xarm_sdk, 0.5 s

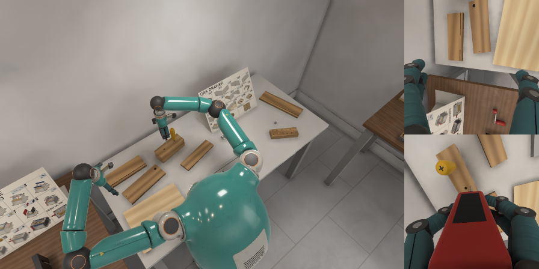R 545 -44 256, -1 0 -100, -97 26 1, 35, tips 0 -27 144, 12 25 146, -12 26 146. L 420 331 337, 28 -23 -93, -96 -2 -28, 126, tips 0 80 143, 12 -79 144, -12 -79 144. Base. Camera -287 307 1403, 48 -36 -80, -61 -79 -2
right.set_servo_cartesian([544.9, -44.2, 255.9, 179.5, 0.0, -104.9])
right.set_gripper_position(235)
right.move_thumb(0.0, -26.7, 144.4)
right.move_index(11.5, 24.8, 145.6)
right.move_middle(-11.5, 25.6, 146.1)
left.set_servo_cartesian([420.4, 331.3, 337.0, -163.2, -13.0, -92.8])
left.set_gripper_position(850)
left.move_thumb(0.0, 79.8, 142.8)
left.move_index(11.5, -79.2, 144.2)
left.move_middle(-11.5, -79.2, 144.1)
base.move(0.0, 0.0, 0.0)

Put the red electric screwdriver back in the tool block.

right.set_servo_cartesian([565.5, -27.8, 231.6, 179.7, -0.2, -83.7])
right.set_gripper_position(136)
right.move_thumb(0.0, 16.3, 121.3)
right.move_index(11.5, -11.2, 127.8)
right.move_middle(-11.5, -9.6, 130.8)
left.set_servo_cartesian([420.1, 331.5, 336.2, -163.2, -13.0, -92.8])
left.move_thumb(0.0, 80.5, 143.2)
left.move_index(11.5, -79.1, 144.2)
left.move_middle(-11.5, -79.0, 144.4)
base.move(-0.1, -0.1, 0.0)
